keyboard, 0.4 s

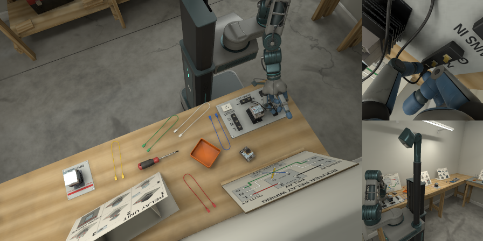R 376 1093 488, 16 72 -67, 97 0 24, 5, tips 0 -12 157, -24 0 98, 0 12 156, -126 0 136. Base. Camera 1996, -7 92 38, 100 7 0

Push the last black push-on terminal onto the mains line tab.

> z7 thumb 0 -17 6 middle 0 17 6
